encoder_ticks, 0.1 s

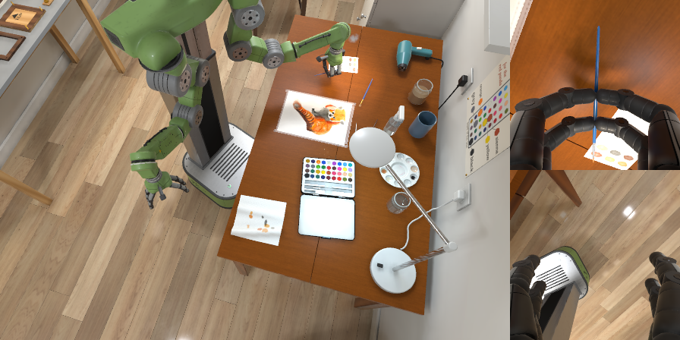R joints 72 -49 77 93 117 157 158, 190 -457 139, 10 -4 -99, -42 -91 -1, 126, tips 18 -74 147, 18 74 147, -18 74 147, -18 -74 147. L joints 53 -16 61 59 47 -130 -40, 324 520 40, 0 1 -100, -83 56 1, 0, tips 18 8 130, 18 -7 130, -18 -7 131, -18 8 130. Torso joints 673. Base. Camera 769 -570 1352, -28 31 -91, 78 63 -3
2863,1486,2920,3105,3385,3837,3842,126,18,-74,147,18,74,147,-18,74,147,-18,-74,147,2648,1861,2743,2722,2577,572,1590,0,18,8,130,18,-7,130,-18,-7,131,-18,8,130,673,0,0,2048

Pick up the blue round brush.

2863,1486,2920,3105,3385,3837,3842,126,18,-74,147,18,74,147,-18,74,147,-18,-74,147,2650,1856,2770,2715,2598,541,1608,0,18,4,128,18,0,126,-18,2,125,-18,-1,125,673,0,0,2048
